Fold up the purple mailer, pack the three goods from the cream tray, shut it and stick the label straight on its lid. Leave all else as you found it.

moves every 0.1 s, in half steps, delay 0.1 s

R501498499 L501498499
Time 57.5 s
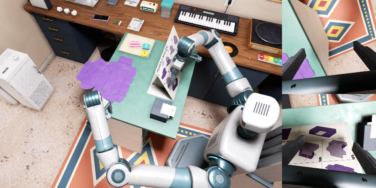C559 R559736416500600500444500417128e616707466 L447750348500600500444500417128e476718276

R501496499 L501496499
R501488499e497494500 L501488499e500492506
R501478499e497482500 L503478500e500480506
R501466499e499470501 L503464500e500468506
R503454500e499458501 L503454500e500456506
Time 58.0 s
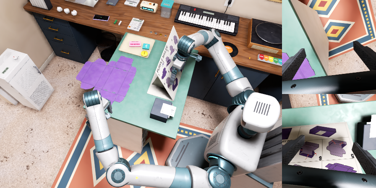C559 R559735416500600500444500417128e616706466 L447748348500600500444500417128e476717277

R503444500e500448500 L501442499e500446506
R503432500e497440497 L501432499e502438507
R501430499e497440497 L501430499e502438507
R501434499e494444497 L503434500e502440507
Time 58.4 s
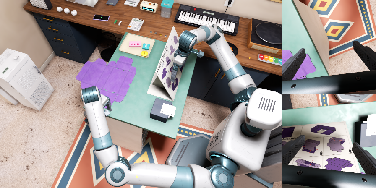C559 R559726416500600500444500417128e616698466 L447740348500600500444500417128e476709277

R501438499e496446499 L503438500e500444506
R501440499e497446500 L503440500e500444506
R501440499e497444500 L501438499e500442506
R503438497e497442500 L503438497e500442506
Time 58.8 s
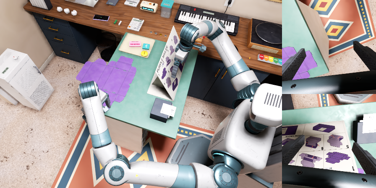C559 R559716416500600500444500417128e615689465 L447730349500600500444500417128e476699277

R503436497e497442500 L503436497e500440506
R501440499e497442500 L503440497e500442503
R501436499e497440500 L501434499e500438506
R501434499e497440500 L501434499e500436506
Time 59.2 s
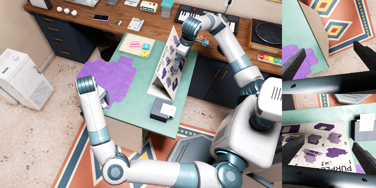C559 R559707416500600500444500417128e615680465 L447721348500600500444500417128e476690277

R503432500e497438500 L503432500e500436506
R503434500e497440500 L503434500e500436506
R501436499e497440500 L503436500e500438506
R501436499e497440500 L501436499e500438506
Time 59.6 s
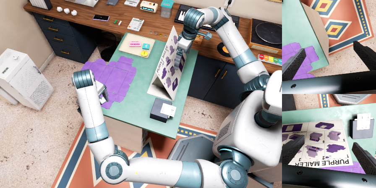C559 R559697416500600500444500417128e615670465 L447711349500600500444500417128e476680277

R501434499e497438500 L501434499e500436506
R503434497e499438499 L501434499e500436506
R503438497e499442499 L503438497e500440506
R503444497e497448500 L504444498e500446506
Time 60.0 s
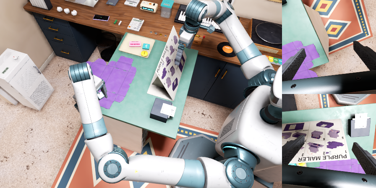C559 R559687416500600500444500417128e615660465 L447701349500600500444500417128e476670277

R503444500e497448500 L504442498e500446506
R501442499e497446500 L503440500e500444506
R503444500e499446501 L501442499e500444506
R501450499e499450501 L501450499e500448503
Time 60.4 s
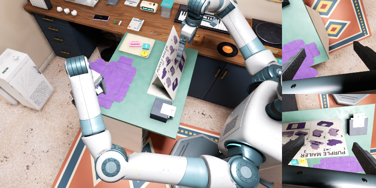C559 R559679416500600500444500417128e616651465 L447692349500600500444500417128e476662277

R503460500e499460501 L501462499e500458503
R501474499 L501474499
hold
hold
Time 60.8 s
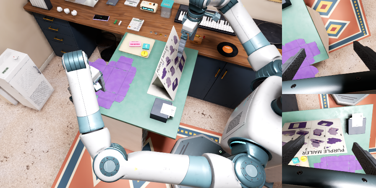C559 R559673416500600500444500417128e616644466 L447687348500600500444500417128e476655276

hold
hold
L504496498
hold
hold
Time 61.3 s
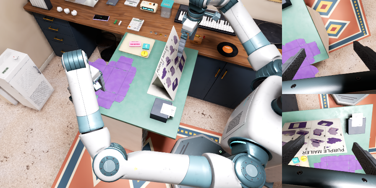C559 R559673416500600500444500417128e616643466 L447686349500600500444500417128e476654276

B500501499
B499504494
B497510486
B496517478
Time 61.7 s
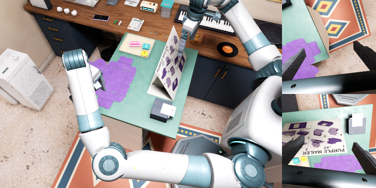C559 R560673416500600500443500418128e616643465 L447687350500600500443500418128e476654277

B495523470
B494528463
B493533455
B492538448
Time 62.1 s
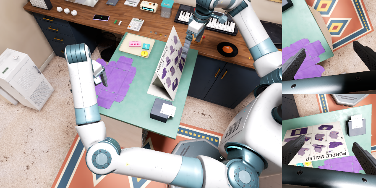C559 R566673413500600500436500423128e626643458 L448686357500600500436500423128e471654281

B491543442
B490547436
B490551431
B490555426
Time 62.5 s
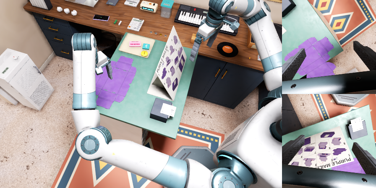C559 R578673405500600500423500436128e643643440 L452686371500600500423500436128e461654291

B490558422
B489560418
B489562415
B488564413
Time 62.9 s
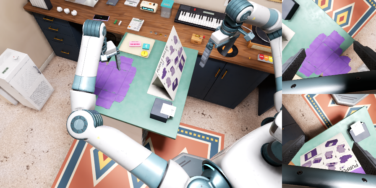C559 R591673393500600500411500455128e662644413 L460687387500600500411500455128e452654308

B488565412
B488565412
B489565412
B489565413
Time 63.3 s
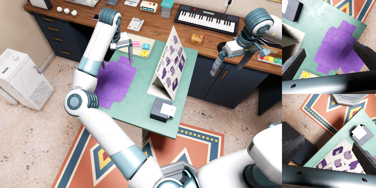C559 R601673375500600500402500479128e676644377 L474686403500600500402500478128e446654328

B489563415
B489561418
B489558421
B489556425
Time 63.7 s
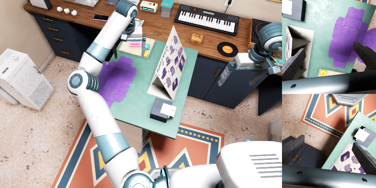C559 R607673357500600500400500503128e679644341 L489686415500600500400500502128e445654349

B490552429
B491548435
B491544440
B492540447
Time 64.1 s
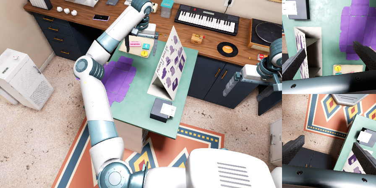C559 R608673341500600500403500522128e676644310 L504686421500600500403500522128e448654366

B493534453
B494529461
B494523468
B495518476
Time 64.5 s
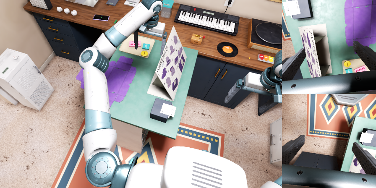C559 R607673332500600500406500535128e670643290 L515686424500600500406500535128e452654378

R501498496 B497511484
B499506492
B499504497
B499507498
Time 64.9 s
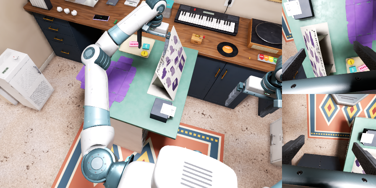C559 R606673328500600500408500539128e667643283 L518686424500600500408500538128e453654381

B498514495
B496522493
B494530491
B494537489
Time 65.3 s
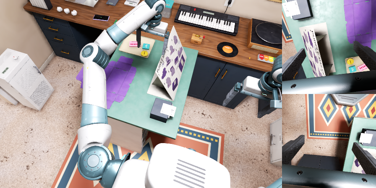C559 R602673328499600500408500540128e662643282 L515686425499600500408500540128e450654383

B493543487
B492549485
B491554483
B491559481
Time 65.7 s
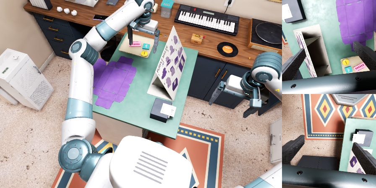C559 R587673329500600500410500544128e647643280 L504686430500600500410500543128e438654390

B490563480
B489567479
B489570478
B489573477
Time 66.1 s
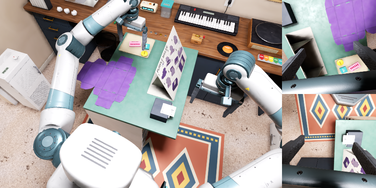C559 R566673331500600500413500549128e624643279 L489686436500600500413500549128e422654400

B489575476
B488575476
B488575476
B488575476
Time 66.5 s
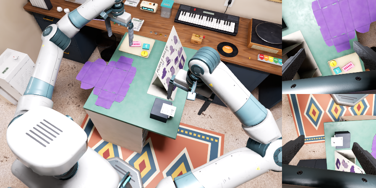C559 R542673335500600500416500555128e596643279 L473687446500600500416500555128e404654414

B489574477
B489572478
B489569478
B489565479
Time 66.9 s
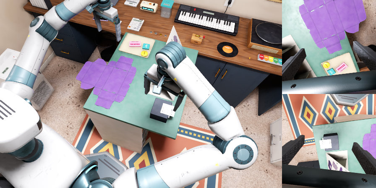C559 R519673341500600500420500560128e569643281 L457686456500600500420500560128e386654428

B490561481
B491557482
B492552483
B492546485
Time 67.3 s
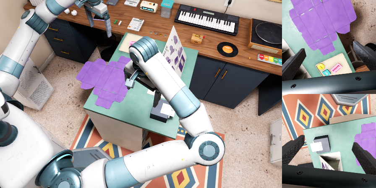C559 R500673346500600500424500564128e546643284 L445686465500600500423500564128e372654442

B493539488
B495533490
B496526492
B497519494
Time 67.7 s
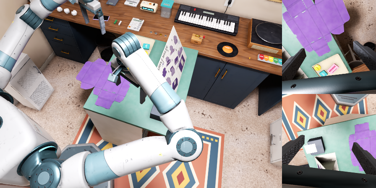C559 R488672351500600500426500567128e531643287 L437686471500600500426500567128e363654451

B498511496
B499505498
B500504496
B500509492
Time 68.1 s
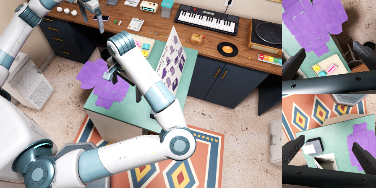C559 R486673352500600500426500568128e527643288 L435687472500600500426500568128e360654454

B500515486
B500522480
B501528474
B501534468
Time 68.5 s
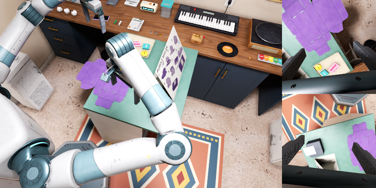C559 R483673351500600500430500571128e522643286 L439686473500600500430500571128e362654458

B502539463
B502545458
B503550453
B503554449
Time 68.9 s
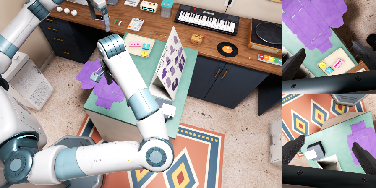C559 R477673350500600500438500578128e509643282 L446686476500600500438500578128e367654469

B503559445
B504563441
B504566437
B505569434
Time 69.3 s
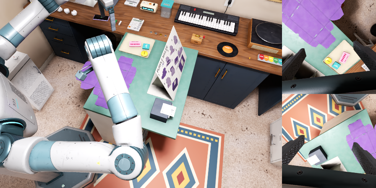C559 R467673350500600500451500587128e489643277 L457686480500600500451500587128e378654485

B505572432
B506574430
B505576429
B506577427
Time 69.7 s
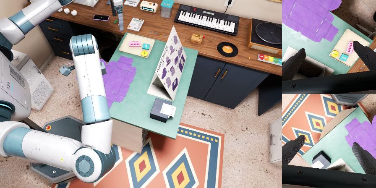C559 R456673351500600500470500595128e463643276 L472686481500600500469500595128e395654501

B506578427
B506577427
B505577427
B506576428
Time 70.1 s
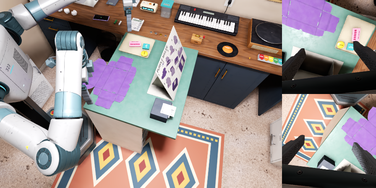C559 R444673356500600500490500600128e436643281 L487686480500600500490500600128e416654515

B505575429
B505573431
B505570434
B505567437
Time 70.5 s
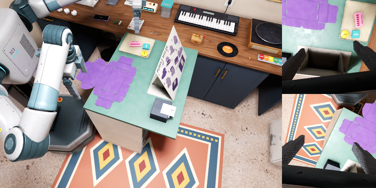C559 R434673363500600500511500599128e411643290 L501686475500600500510500599128e439654524

B504564440
B504561443
B503556447
B503551451
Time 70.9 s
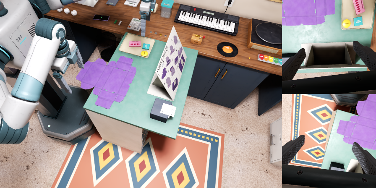C559 R428673370500600500527500596128e391643303 L512686469500600500527500596128e460654528

B502546456
B502541461
B501535467
B501530472
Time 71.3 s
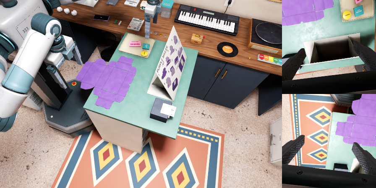C559 R423673375500600500539500592128e378643314 L519687463500600500539500592128e475654528

B500524478
B500518483
B500511489
hold
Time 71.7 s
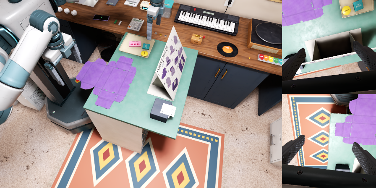C559 R421673379500600500544500590128e372643321 L523687461500600500544500590128e483654528

hold
hold
hold
hold
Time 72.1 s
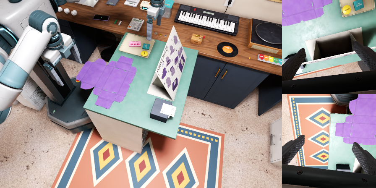C559 R421673378500600500545500589128e371643321 L523686460500600500545500589128e484654528

hold
hold
L499496499500502497500
L501494496498504496500
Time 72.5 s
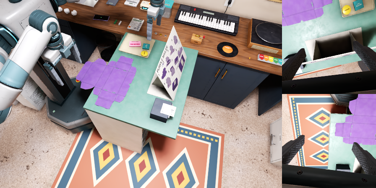C559 R421673378500600500545500589128e371643321 L523686460500600500545500590128e484654528

L507490493498508490500
L514486488495512485500
L519480485495518479500e497484506
L523474480493524475500e498478509
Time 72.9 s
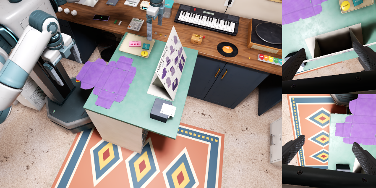C559 R421673378500600500545500589128e371643321 L524685459505600499548499587128e484653528

L527468473493528469500e496472510
L531462469492534464500e495472514
L533454463492538458500e494470519
L533448460492544455500e493470523
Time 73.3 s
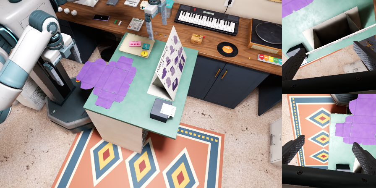C559 R421673378500600500545500589128e371643321 L529681454520598493561493579128e484650530

L533440457493550451500e492468527
L532438456494552446500e492472530
L532434456496556445500e489472539
L529436459497556444500e488474543
